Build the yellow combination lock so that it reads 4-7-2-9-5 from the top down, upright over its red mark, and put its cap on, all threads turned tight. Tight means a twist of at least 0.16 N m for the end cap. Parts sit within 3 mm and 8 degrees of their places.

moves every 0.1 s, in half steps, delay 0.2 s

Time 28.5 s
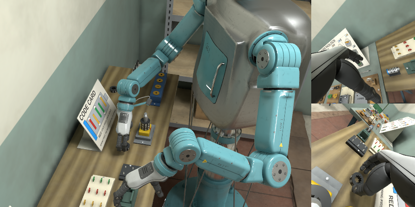C539 R485755495500600500479500402044t515517625i521576626m504576625e528693576 L501704394500600500597500523096t515512623i521394624m504394625e589686407

R500504500t500504500i500494500m500495500
Rt500500499i500499500m500495500
Rt500503499i500497499m500499499
Rt501510498i500494498m500499499
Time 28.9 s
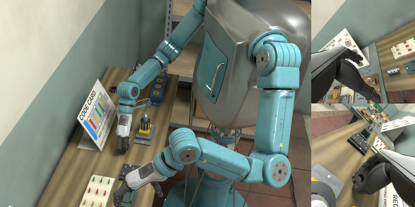C539 R485757495500600500479500402036t515520625i521571626m504571626e528694575 L501704394500600500597500523096t515512623i521394624m504394625e589686407

Rt501516497i500491498m500497499
R500496500
R502476500500494500500i500491498m500496499
R502452502500486500500
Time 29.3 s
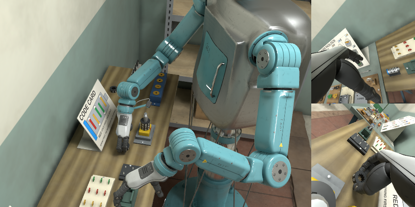C539 R485757495500600500479500402034t515522624i521570625m504571625e528694575 L501704394500600500597500523096t515512623i521394624m504394625e589686407

R506428509500480500500t501514497i499490498m501495498
R511410514500476500500
R521406522500476498500t502516497i499489498
R532410532500474498500
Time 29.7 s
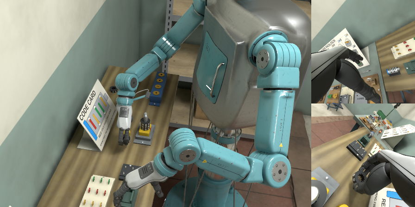C539 R486745496499600500490500401033t515522624i521570625m504570625e525692579 L501704394500600500597500523096t515512623i521394624m504394625e589686407

R544422543502474498500
R553434554502474500500
R558458559500474500500
R558482559500474498500
